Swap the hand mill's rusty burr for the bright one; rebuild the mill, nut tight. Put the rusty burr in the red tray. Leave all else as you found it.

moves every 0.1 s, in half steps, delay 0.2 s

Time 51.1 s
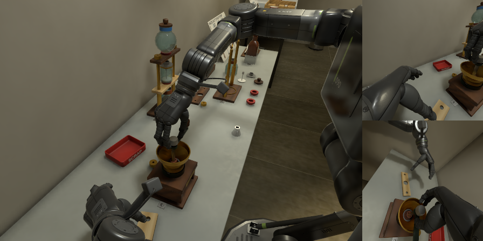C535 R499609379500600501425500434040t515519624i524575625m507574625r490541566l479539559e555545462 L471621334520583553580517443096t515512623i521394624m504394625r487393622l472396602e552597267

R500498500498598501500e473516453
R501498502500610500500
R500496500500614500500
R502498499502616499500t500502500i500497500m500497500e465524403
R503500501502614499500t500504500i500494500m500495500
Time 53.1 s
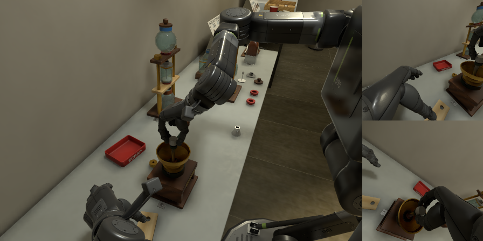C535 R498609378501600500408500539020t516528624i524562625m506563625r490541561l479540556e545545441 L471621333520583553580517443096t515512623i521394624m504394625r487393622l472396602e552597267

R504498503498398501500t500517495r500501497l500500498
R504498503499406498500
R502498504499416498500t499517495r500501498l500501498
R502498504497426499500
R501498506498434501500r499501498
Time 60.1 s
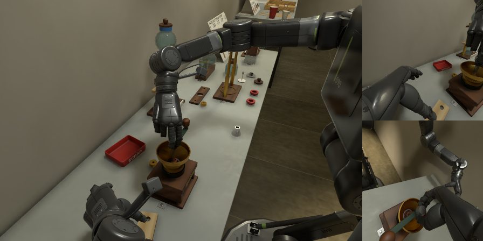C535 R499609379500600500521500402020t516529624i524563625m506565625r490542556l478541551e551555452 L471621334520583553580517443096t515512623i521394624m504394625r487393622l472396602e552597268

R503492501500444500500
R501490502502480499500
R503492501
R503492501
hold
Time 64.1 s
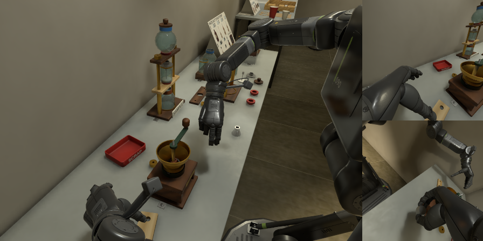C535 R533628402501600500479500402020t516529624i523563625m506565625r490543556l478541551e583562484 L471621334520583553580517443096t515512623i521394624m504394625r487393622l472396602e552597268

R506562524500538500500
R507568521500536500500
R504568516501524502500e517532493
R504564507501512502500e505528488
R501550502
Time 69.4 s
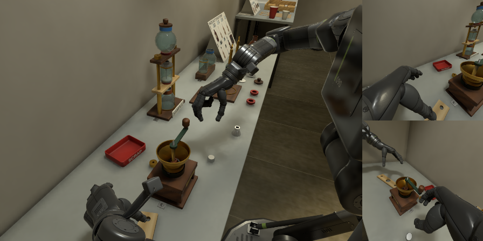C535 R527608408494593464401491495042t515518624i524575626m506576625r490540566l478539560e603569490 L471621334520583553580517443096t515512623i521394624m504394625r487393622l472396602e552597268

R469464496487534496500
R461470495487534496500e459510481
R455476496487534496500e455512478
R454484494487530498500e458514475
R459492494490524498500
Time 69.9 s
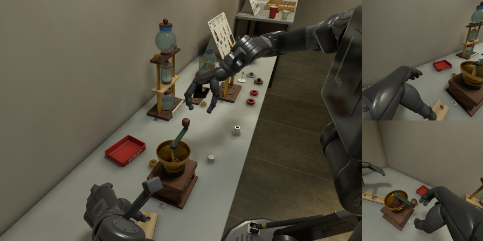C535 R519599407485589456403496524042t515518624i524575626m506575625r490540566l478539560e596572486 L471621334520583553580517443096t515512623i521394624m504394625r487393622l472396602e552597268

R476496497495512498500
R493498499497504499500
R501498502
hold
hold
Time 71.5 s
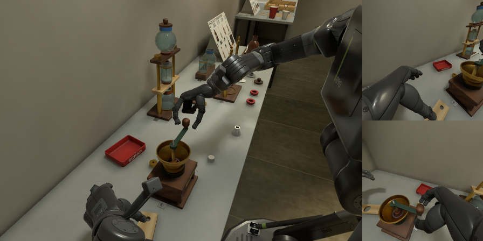C535 R508611401479586453409500540042t515518624i524575626m506575625r490540566l478539560e588582477 L471621334520583553580517443096t515512623i521394624m504394625r487393622l472396602e552597268

R501498502t500502500i500496500m500497500
Rt500505500i500494500m500495500
Ri500494500m500495500
Rt500504500i500494500m500495500
Rt500504500i500494500m500495500
Rt500504500i500494500m500495500
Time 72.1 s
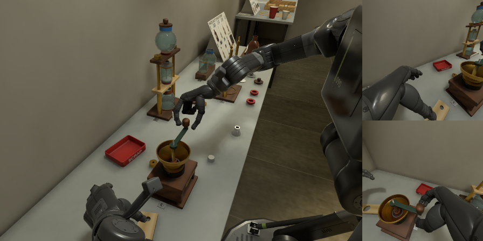C535 R508611401479586453409500541034t515522624i524570626m506571625r490540566l478539560e588582477 L471621334520583553580517443096t515512623i521394624m504394625r487393622l472396602e552597268

Rt500504500i500494500m500495500
Rt500504500i500494500m500495500
Rt500504500i500494500m500495500
Rt500505500i500493500m500494500
Rt500505499i499497499m500498499
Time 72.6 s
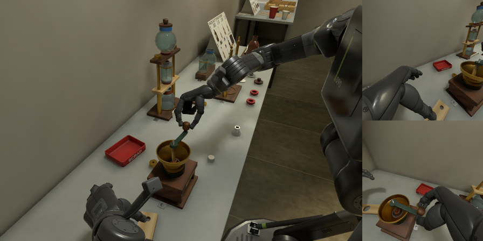C535 R508611401479586453409500541020t515527624i524561626m506564626r490540566l478539560e588582477 L471621334520583553580517443096t515512623i521394624m504394625r487393622l472396602e552597268

Rt501513496i498494497m500495497r500500497l501501498
Rt502521493i498491496m500491495
Rt502521493i498490496r500500497l501500497
Rt501521493i498488495m499488495r500500497l501500498
Rl500500498
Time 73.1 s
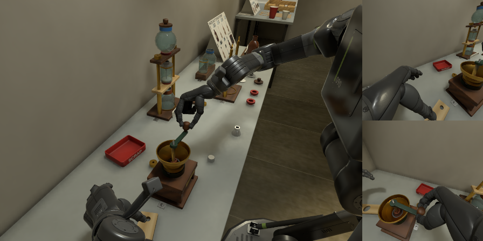C535 R508611401479586453409500541015t516530624i524559626m506562625r490540564l479540558e588582477 L471621334520583553580517443096t515512623i521394624m504394625r487393622l472396602e552597268

Rr500500497l500500498
Ri498489496l500500498
Rt502521493r500501497l500501498
hold
Rr500501498l500501498
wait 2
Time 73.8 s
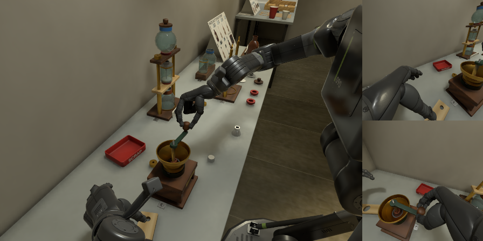C535 R508611401479586453409500541014t516530624i525557625m506561625r490541558l478541553e588582476 L471621334520583553580517443096t515512623i521394624m504394625r487393622l472396602e552597268

Rr500501499l500501498
hold
R504498503
Rr499501499
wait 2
R502486499510500497500
R501474497519500493500
R500464496520500492500e448472487
R500462496516500492500
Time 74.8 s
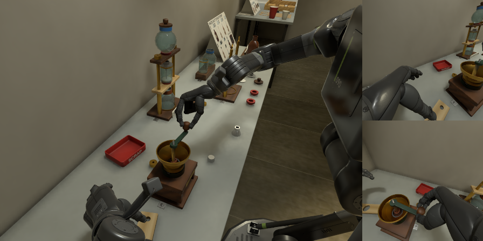C535 R508610401480587455409500541014t516530624i525557625m506561625r489543556l478542550e587582476 L471621334520583553580517443096t515512623i521394624m504394625r487393622l472396602e552597268

R502456499511500494500
R503450501
R503454501
R503462501
R503476501
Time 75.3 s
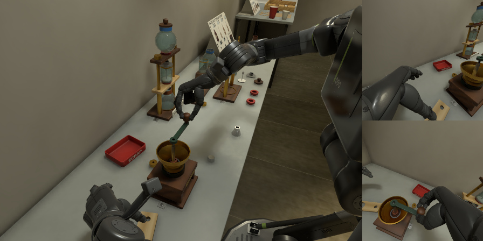C535 R508601400485593466409500541014t516530624i525557625m506561625r489543556l478542550e577576473 L471621334520583553580517443096t515512623i521394624m504394625r487393622l472396602e552597268

R503490501
hold
hold
hold
hold
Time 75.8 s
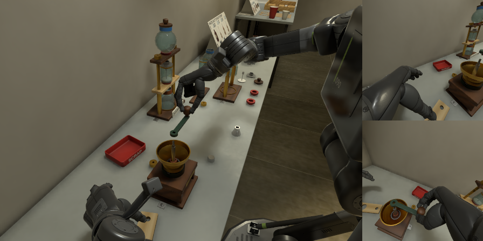C535 R508596400485593466409500541014t516530624i525557625m506561625r489543556l478542550e575574473 L471621334520583553580517443096t515512623i521394624m504394625r487393622l472396602e552597268

hold
R499500523
R494504546
R491520565
R492536572e553494538
R492548572
R492552567
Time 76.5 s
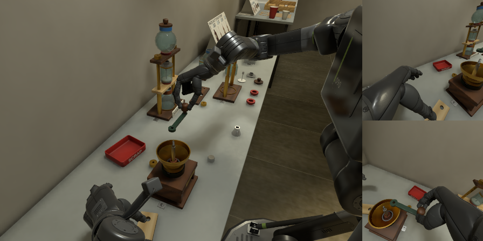C535 R506599410485593466409500541014t516530624i525557625m506561625r489543556l478542550e581573478 L471621334520583553580517443096t515512623i521394624m504394625r487393622l472396602e552597268

R492556563
R491558561
R492562558
R492564558500498500500
R494564557
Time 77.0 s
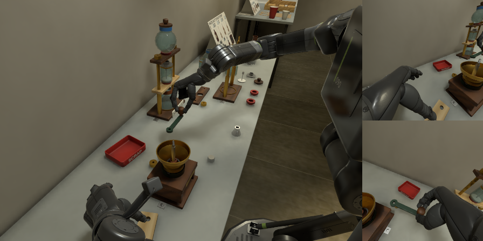C535 R504613426485593466409500540014t516530624i525557625m506561625r489543556l478542550e594574484 L471621334520583553580517443096t515512623i521394624m504394625r487393622l472396602e552597268

R493562556
R493562556e513502504
R491562557
R493564551
R496566540499500498500
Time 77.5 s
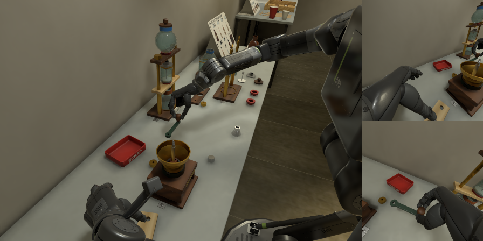C535 R501632442486593466408501539014t516530624i525557625m506561625r489543556l478542550e600576486 L471621334520583553580517443096t515512623i521394624m504394625r487393622l472396602e552597268

R499562523
R501556511
R501544502
R502528499i496489496m500490496
R502512499
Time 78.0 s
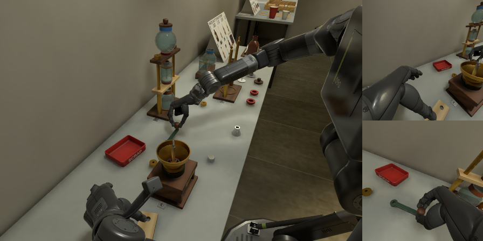C535 R500649450487593465408502539014t516530624i525557625m506561625r489543556l478542550e600580484 L471621334520583553580517443096t515512623i521394624m504394625r487393622l472396602e552597267

hold
hold
hold
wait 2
R499496498
hold
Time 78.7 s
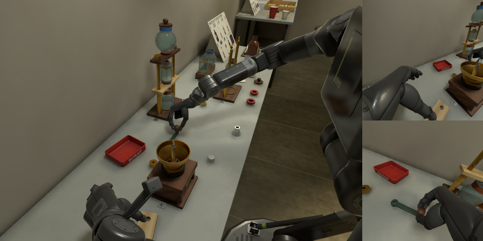C535 R500652450487593465408501539015t516530624i523558626m506561625r489543556l478542550e600582482 L471621334520583553580517443096t515512623i521394624m504394625r487393622l472396602e552597267

hold
hold
R502498499t501511497i499494498m500495498
Rt500501500i500499500m500499500
Rt500499500i500501500m500501500
Rt500499500i500502500m500502500
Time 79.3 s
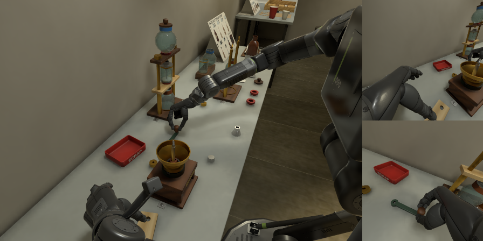C535 R500651449487593465408501539015t516530624i523558626m506561625r489543556l478542550e600582482 L471621334520583553580517443096t515512623i521394624m504394625r487393622l472396602e552597268

Rt500499500i500502500m500502500
Rt500498500i500503500m500503500
Rt500492500i500511500m500507500r500500503l501499503
Rt500490500i500515500m500511500r500499504l500499503
Rt500493500r500498507l501498506
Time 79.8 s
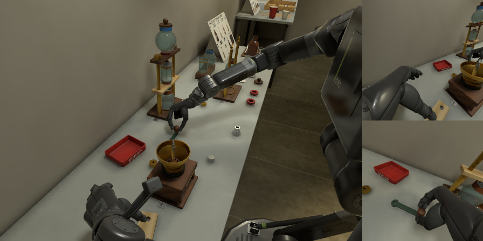C535 R500651449487593465408501539021t515527625i523561626m506565626r489543556l478542550e600582482 L471621334520583553580517443096t515512623i521394624m504394625r487393622l472396602e552597268

Rl500499503
Rr500501503
Rr500500502l500500502
Rr500500502
Rr500499502
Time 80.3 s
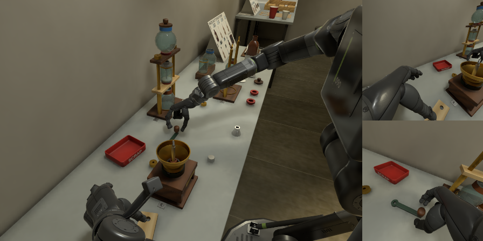C535 R500651449487593465408501539043t515518625i523576626m506575626r490541564l478540556e600582482 L471621334520583553580517443096t515512623i521394624m504394625r487393622l472396602e552597268

Rt500501500l501500502
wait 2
R502474499l500499501
R503450496501500502500i500499500m500499500
R506432481504494507500
R511430460506486512500t500501500i500498500e513478516
R516438440509478518500m500499500
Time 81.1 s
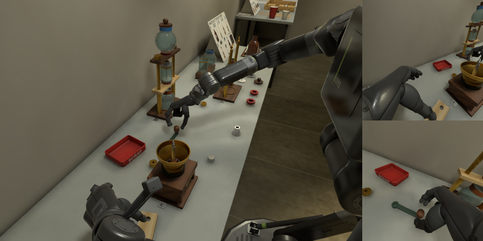C535 R500648449486593465408501539042t515518625i523576626m506576626r490540566l478539560e600580484 L471621334520583553580517443096t515512623i521394624m504394625r487393622l472396602e552597268

R518452427511474521500t500502500i501498500m500498500
R519460420510472524500
R519460420511472526500t500502500i500498500m500498500
R519460420513472525500
R519460420512472523500t500502500m500499500
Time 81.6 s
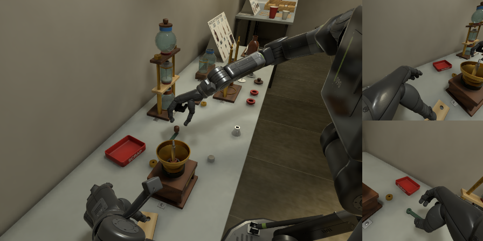C535 R503632434477593470404483521038t515520625i524573626m506573626r490540566l478539560e604579485 L471621334520583553580517443096t515512623i521394624m504394625r487393622l472396602e552597268

R519460420510472524500
R520462422510472524500t500502500i500498500m500498500e493510490
R520462422512472523500
R518460423513472525500t500502500m500498500
R518460423511472526500
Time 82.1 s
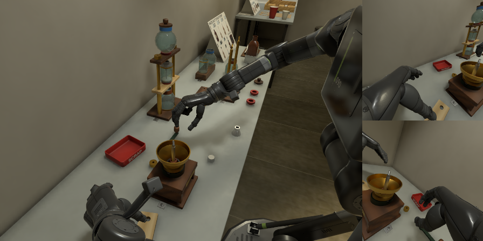C535 R507622413464589472408461493034t515522625i523571626m506571626r490540566l478539560e604583483 L471621334520583553580517443096t515512623i521394624m504394625r487393622l472396602e552597268

R518462423510474524500t499502500i500498500m500498500
R517474424511474521500
R511490431510476520500
R500518453506484512500
R491542478503494505500e495524478
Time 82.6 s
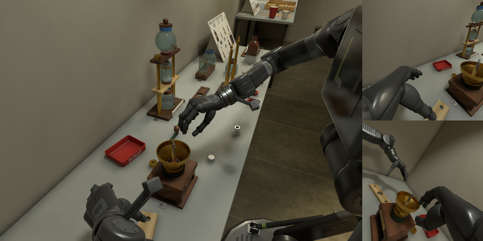C535 R511612392452583472424445467029t515525625i523568626m506568626r490540566l478539560e599587478 L471621334520583553580517443096t515512623i521394624m504394625r487393622l472396602e552597268

R489546492e501522481
R492534497498500501500e504518487
R497518499
hold
hold
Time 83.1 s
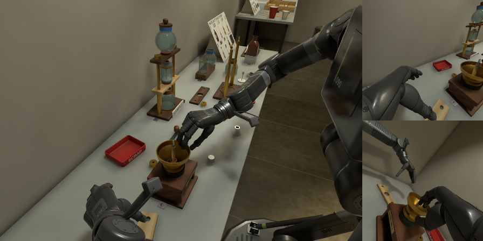C535 R510621385449581471430441460028t515525625i523568626m506568626r490540566l478539560e598593473 L471621334520583553580517443096t515512623i521394624m504394625r487393622l472396602e552597268

Rt500503500i500495500m500497500
Rt500506500i500493500m500494500
Ri500493500
Rt500505500i500493500m500494500
Rt500505500i500493500m500494500
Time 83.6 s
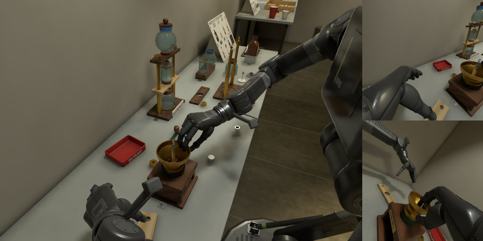C535 R510621385449581471430441460022t515528625i524564626m506565626r490540566l478539560e598594472 L471621334520583553580517443096t515512623i521394624m504394625r487393622l472396602e552597268

Rt500505500i500493500m500494500
Rt500505500i500493499m500494500
Rt500506500m500494500
Rt500506499i500497499m500495499
Rt501509497i499494498m500496498l501500499
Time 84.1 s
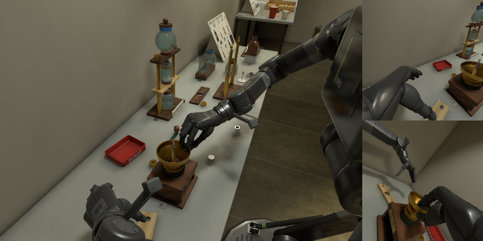C535 R510621385449581471430441460003t515536625i524553626m506555626r490540566l478539560e598594472 L471621334520583553580517443096t515512623i521394624m504394625r487393622l472396602e552597268

Rt503526488i496485494m499489493r500500498l501501498
Rt506540476i493477488m498482487r500500497l501500497
Rt506541475i493477488m499481487l501500497
Rt505533482i494482491m499484490r500500497l501500497
Rt505529485i495483492m499485491r500500497
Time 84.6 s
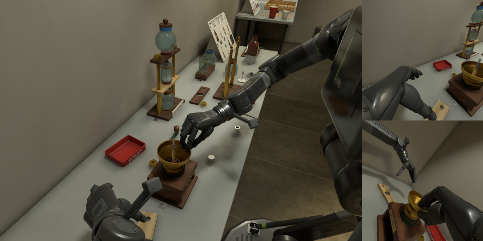C535 R510622385449581471430441460000t515540624i524551625m506552625r490540563l479539557e598594472 L471621334520583553580517443096t515512623i521394624m504394625r487393622l472396602e552597268

Rm499485491l500500498
Rt505530484r500501497l500500498
R501494502
R501484502r500501497l500501498
R501472502
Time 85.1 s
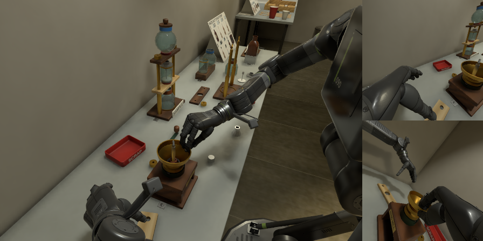C535 R510622385449581471430441460000t514540624i523551625m506552625r490540559l479539554e598594472 L471621334520583553580517443096t515512623i521394624m504394625r487393622l472396602e552597268

R503468501
R503470501t505532483i496482491m498484490r500501499l500501499
R503480501t506536480i495480490m498482489
Rt507539476i495478488m498480487r500501499l500501499
Rt508541474i494477487m497480486r500501499
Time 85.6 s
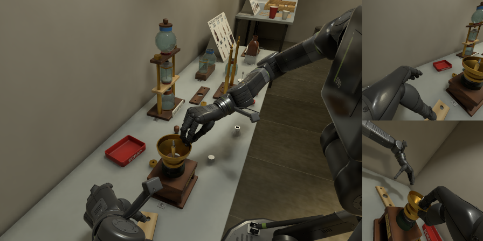C535 R509615385449581471430441460000t514540623i523551625m507552625r490542557l478541552e596591474 L471621334520583553580517443096t515512623i521394624m504394625r487393622l472396602e552597268

Rm498479486
hold
hold
hold
hold
R503472501
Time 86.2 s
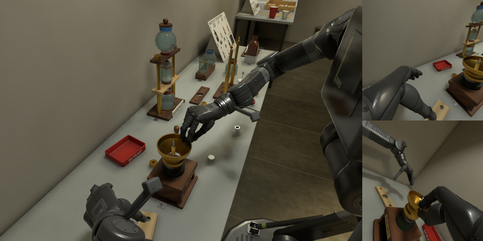C535 R510615385449581471430441460000t515540623i523550625m506552625r490543556l478542551e596591474 L471621334520583553580517443096t515512623i521394624m504394625r487393622l472396602e552597268

R502446499
R500422500
R501414502
R503408505e468446521
R509414513
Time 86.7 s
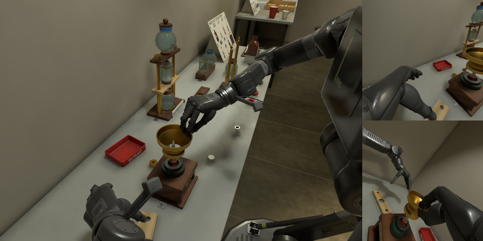C535 R509604385449581471430441460000t515540623i523550625m506552625r490543556l478542551e593586476 L471621334520583553580517443096t515512623i521394624m504394625r487393622l472396602e552597268

R523446540
R537488566
R542520582
R544536581
R543546579
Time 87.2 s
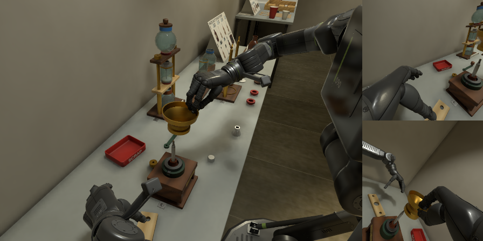C535 R515591395449581471430441460000t515540623i523550625m506552625r490543556l478542551e595574485 L471621334520583553580517443096t515512623i521394624m504394625r487393622l472396602e552597268

R542550575
R539552575
R538552573
R536550569
R535550567
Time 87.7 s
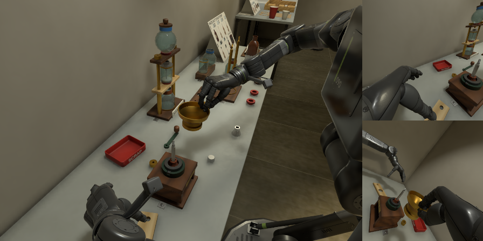C535 R525604415449581471430441460000t515540623i523550625m506552625r490543556l478542551e620568493 L471621334520583553580517443096t515512623i521394624m504394625r487393622l472396602e552597268

R534546561
R534546561
R531546560
R535552567
R537554571e558524472
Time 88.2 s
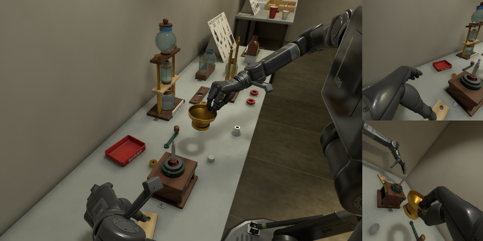C535 R534617432449581470430441460000t515540623i523550625m506552625r490543556l478542551e638567492 L471621334520583553580517443096t515512623i521394624m504394625r487393622l472396602e552597268

R538554573e551524471
R537554571
R531556565
R524560551
R512560528
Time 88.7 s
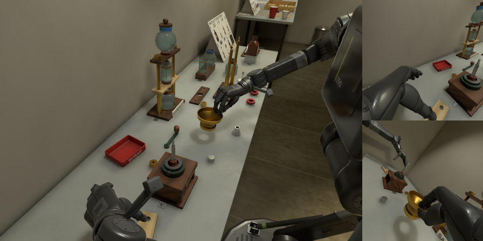C535 R544632451449581471430441460000t515540623i523550625m506552625r490543556l478542551e652573485 L471621334520583553580517443096t515512623i521394624m504394625r487393622l472396602e552597268

R506556511
R501542502
R499526498
R499510498
hold
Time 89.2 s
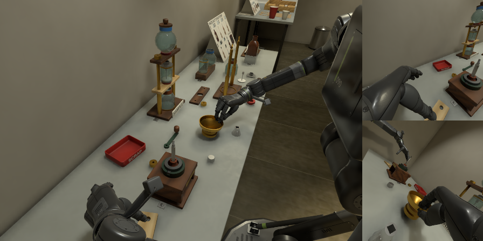C535 R547646456449581470430441460000t515540623i523550625m506552625r490543556l478542551e652581480 L471621334520583553580517443096t515512623i521394624m504394625r487393622l472396602e552597268

hold
R499498498t504526487i496486493m499487492
Rt501505499i499498499m500497499
Rt500499500i499501500m500501500
R500498500i498503500m500501499
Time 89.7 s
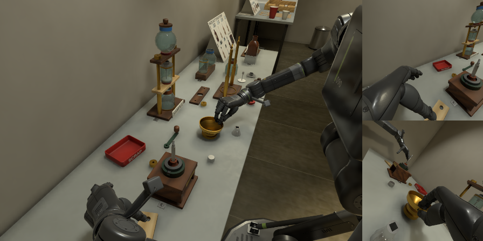C535 R547647456449581471430441460000t515539623i526549625m506553625r490543556l478542551e652583479 L471621334520583553580517443096t515512623i521394624m504394625r487393622l472396602e552597268

Rt500499499i499502500m500501499
Rt500499499i500502500m500502499
Rt500494500i500509500m500507500r500499502l500499502
Rt501487500i500514500m500512500r500499504l500499503
Rt501489501i500513500m500511500r500497505l501497504
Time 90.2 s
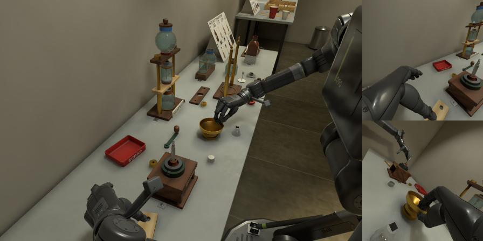C535 R547647456449581471430441460004t514536623i523554625m506556625r490543556l478541551e652583479 L471621334520583553580517443096t515512623i521394624m504394625r487393622l472396602e552597268

Rt500494500r500499506l501499505
Rt500499500
Rr500501503l500501503
Rr500500502l500500502
Rr500500502
